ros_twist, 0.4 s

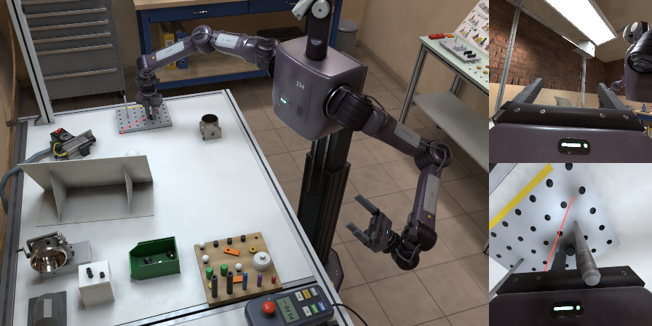R 378 -681 39, 0 0 -100, -68 73 0, 17. L 250 443 319, 45 -69 57, -84 -55 0, 110. Base. Camera 1061 990 1282, -45 -61 -65, -82 57 3

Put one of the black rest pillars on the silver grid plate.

right_twist: {linear: {x: 0.000, y: 0.002, z: 0.000}, angular: {x: 0.00, y: 0.00, z: -0.02}}
right_gripper: {position: 0.028}
left_twist: {linear: {x: 0.000, y: 0.000, z: 0.000}, angular: {x: 0.00, y: 0.00, z: 0.00}}
left_gripper: {position: 0.110}
cmd_vel: {linear: {x: 0.000, y: 0.000}, angular: {z: 0.000}}
